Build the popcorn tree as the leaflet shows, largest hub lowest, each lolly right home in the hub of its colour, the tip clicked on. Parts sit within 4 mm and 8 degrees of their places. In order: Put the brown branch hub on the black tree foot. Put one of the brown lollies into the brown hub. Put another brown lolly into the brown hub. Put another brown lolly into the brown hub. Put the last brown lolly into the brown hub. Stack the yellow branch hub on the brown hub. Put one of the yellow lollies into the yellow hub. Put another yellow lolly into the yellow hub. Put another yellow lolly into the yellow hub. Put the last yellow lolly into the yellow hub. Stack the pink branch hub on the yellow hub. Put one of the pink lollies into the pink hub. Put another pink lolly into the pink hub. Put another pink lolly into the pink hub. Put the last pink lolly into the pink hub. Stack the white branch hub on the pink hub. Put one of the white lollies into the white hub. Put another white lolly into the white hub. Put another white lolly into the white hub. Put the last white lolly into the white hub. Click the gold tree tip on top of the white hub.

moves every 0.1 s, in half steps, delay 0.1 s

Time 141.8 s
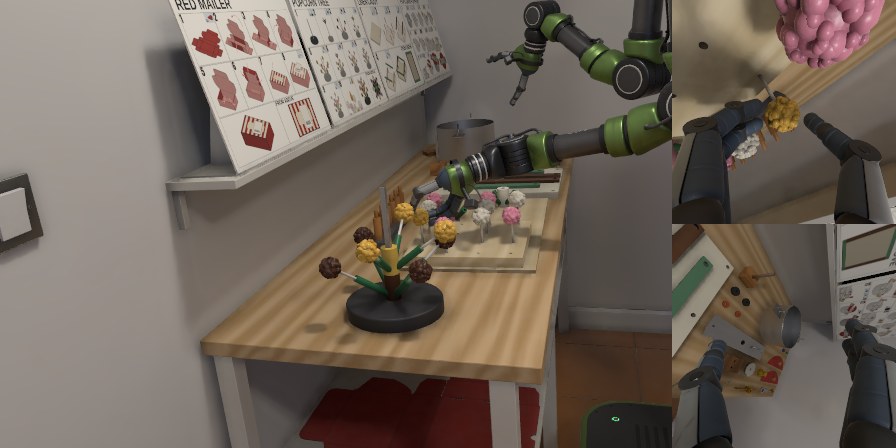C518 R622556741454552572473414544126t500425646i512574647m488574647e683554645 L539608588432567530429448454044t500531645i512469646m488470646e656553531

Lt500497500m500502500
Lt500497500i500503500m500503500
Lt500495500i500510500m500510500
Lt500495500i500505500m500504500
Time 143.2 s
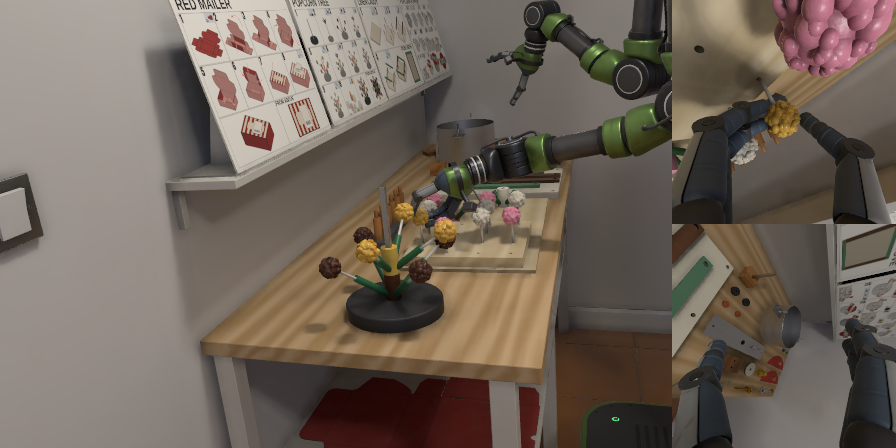C518 R622556741454552572473414544126t500425646i512574647m488574647e683554645 L539609588432567530429448454033t500525645i512476646m488475646e656554532

Li500506499
L502496499t500492498i500507498m500507498
L502482499t500491498i500508498m500508498
L502466499t500490497
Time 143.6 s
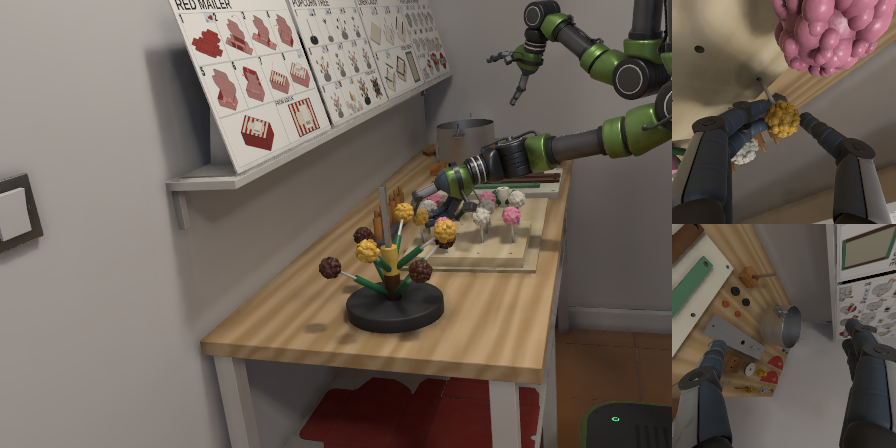C518 R622556741454552572473414544126t500425646i512574647m488574647e683554645 L539609588432567530428448454032t500525645i512476646m488475646e656554532

L502450499i500508498m500508498
L502444499m500509498
L502444499i500509498
L502452499
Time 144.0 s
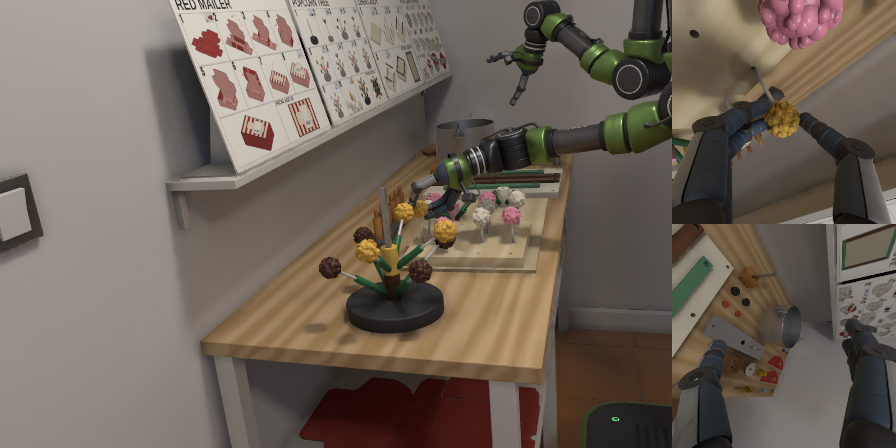C518 R622556741454552572473414544126t500425646i512574647m488574647e683554645 L539603588432567530428448454031t500524645i512476646m488475646e657553531

L502466499t500490497
hold
hold
hold
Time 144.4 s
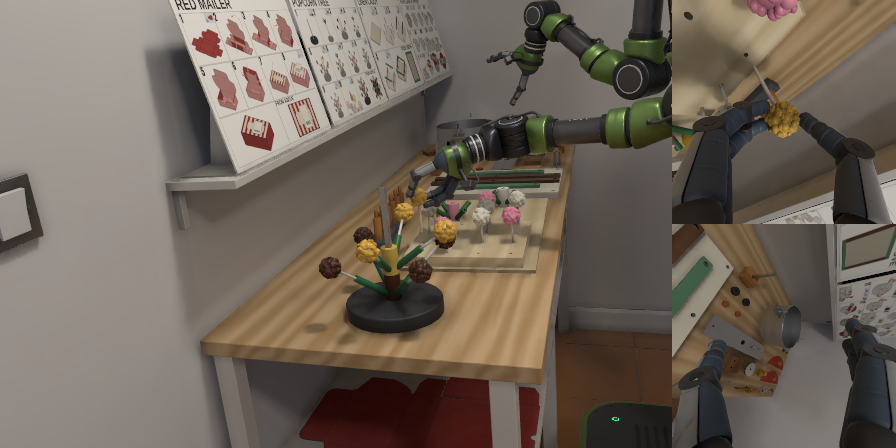C518 R622556741454552572473414544126t500425646i512574647m488574647e683554645 L539597588432567530428448454031t500524645i512477646m488476646e658553530

hold
L491496482493494497500
L482492464488488493500
L466486443481482489500
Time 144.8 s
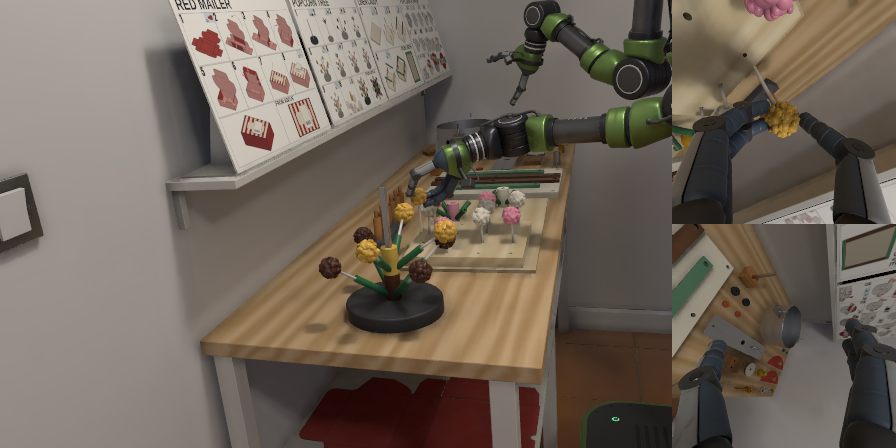C518 R622556741454552572473414544126t500425646i512574647m488574647e683554645 L538597587432568528429447453031t500524645i512477646m488476646e658553530

L454482425473476484500
L443478411470472479500
L436476401467470474500
L430470395467470471500
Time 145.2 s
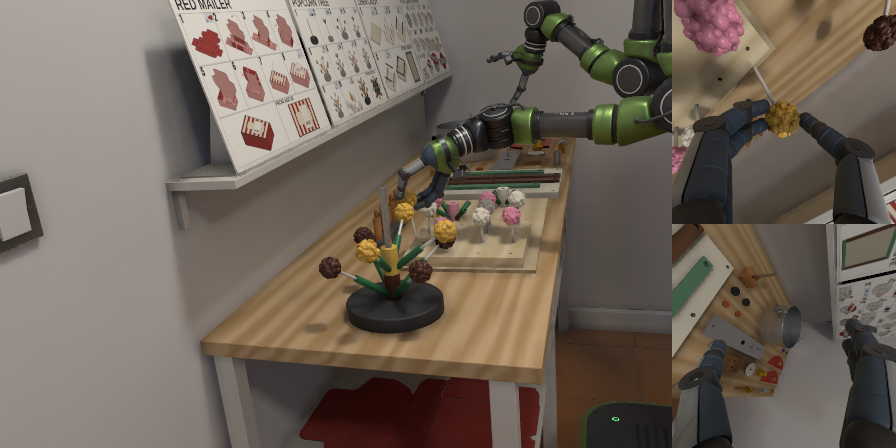C518 R622556741454552572473414544126t500425646i512574647m488574647e683554645 L531594576436576510430447452031t500524645i512477646m488476646e654554533

L425468391469470467500
L418464388472472464500
L410462387475474461500
L403460386477476458500
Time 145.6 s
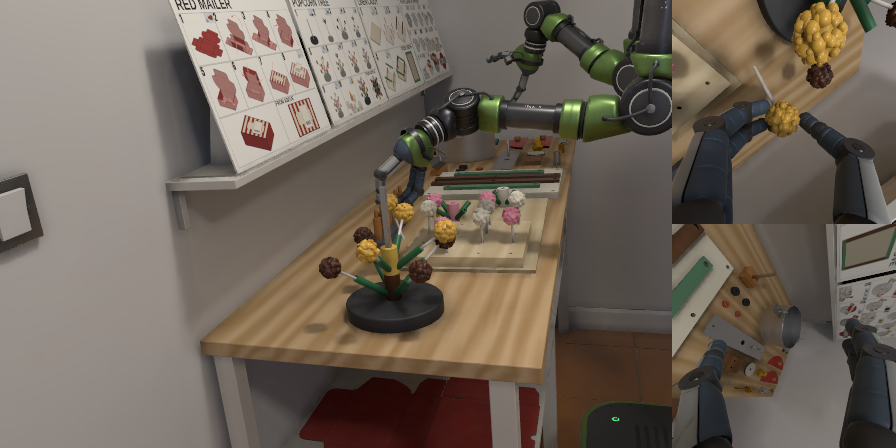C518 R622556741454552572473414544126t500425646i512574647m488574647e683554645 L520590559450586488429451449031t500524645i512477646m488476646e642554540

L397460385481480455500
L391462390484482453500
L388466396487484454500
L390472407488486455500
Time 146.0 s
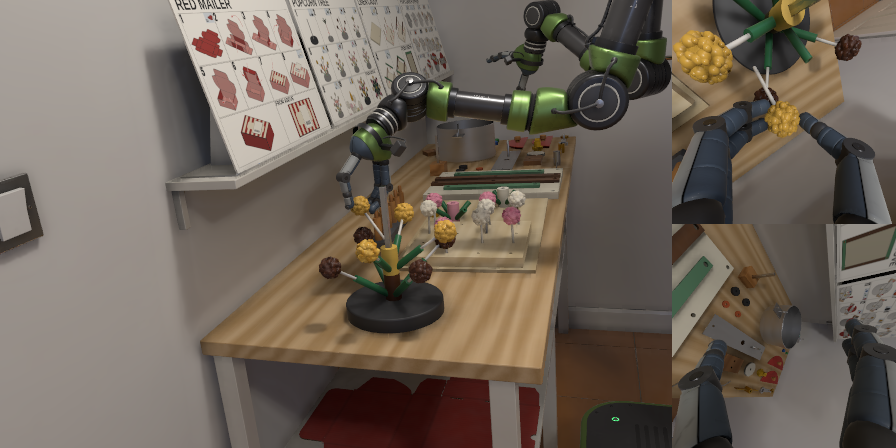C518 R622556741454552572473414544126t500425646i512574647m488574647e683554645 L504585542473593475425463445031t500524645i512477646m488476646e620550545

L401480424491488460500
L424494452495492470500
L448508479497496481500
L475514497
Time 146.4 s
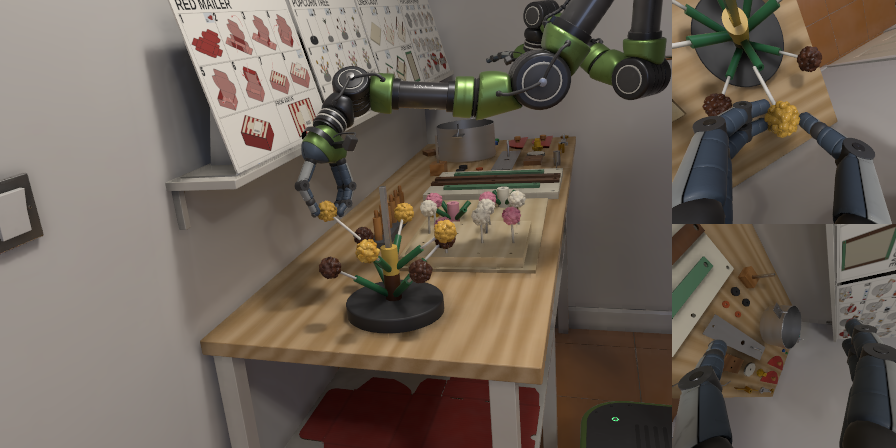C518 R622556741454552572473414544126t500425646i512574647m488574647e684554645 L490583531494595470422477442031t500524645i512477646m488476646e594537546

L491512501
hold
hold
hold
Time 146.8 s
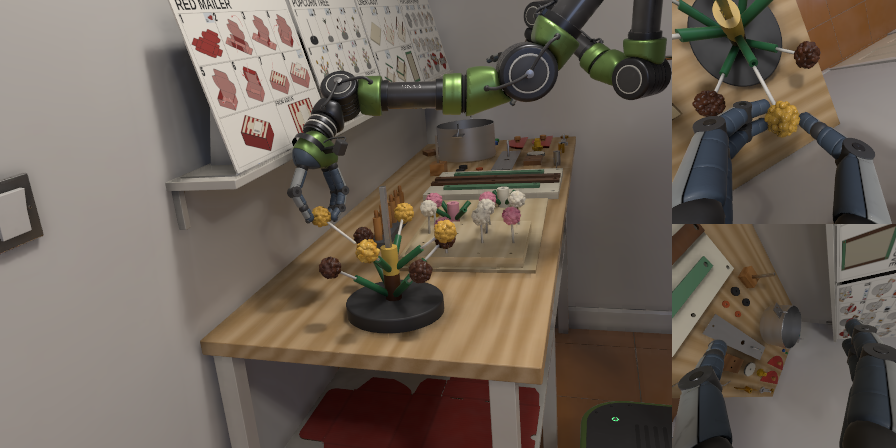C518 R622556741454552572473414544126t500425646i512574647m488574647e684554645 L487585531497595469421479442031t500524645i512477646m488476646e589533546

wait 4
L504498500
hold
L504500495501496497500
L503500491502494496500
L502500489502494496500
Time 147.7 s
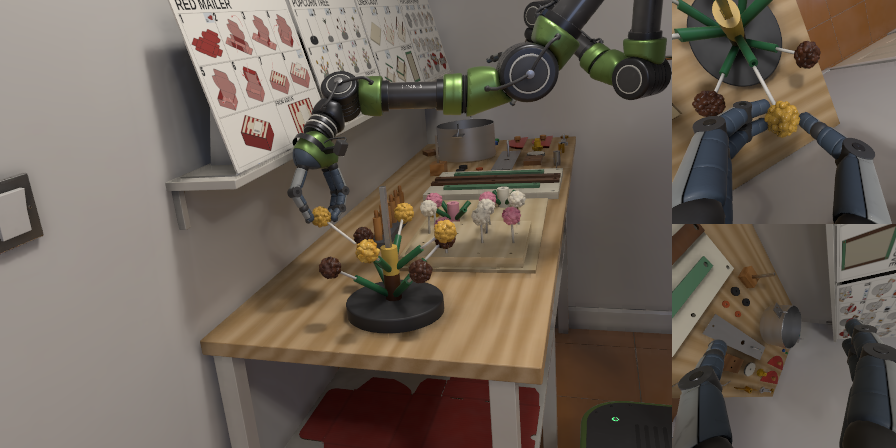C518 R622556741454552572473414544126t500425646i512574647m488574647e684554645 L488585531497595469421479442031t500524645i512477646m488476646e589533546

L505502492
L504504495
L505504497t500490498i500510497m500510497
L506506498
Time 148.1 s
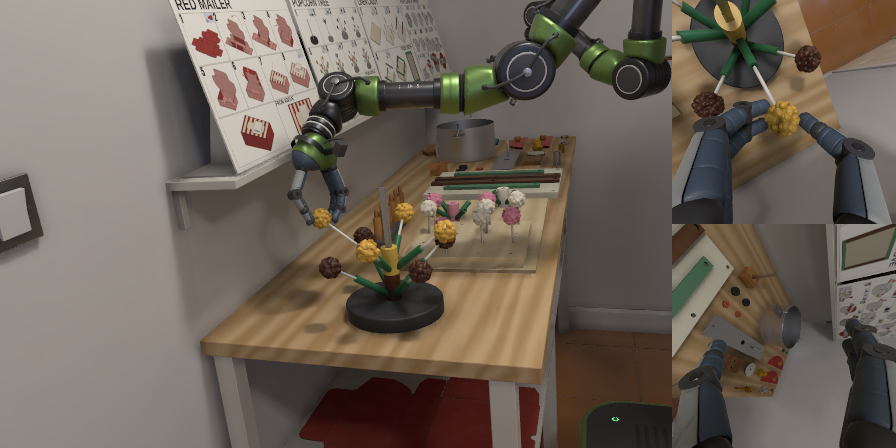C518 R622556741454552572473414544126t500425646i512574647m488574647e684554645 L488586530499595470423481440031t500524645i512477646m488476646e588532546

L506506498
L506504498
L506502498
L506502498
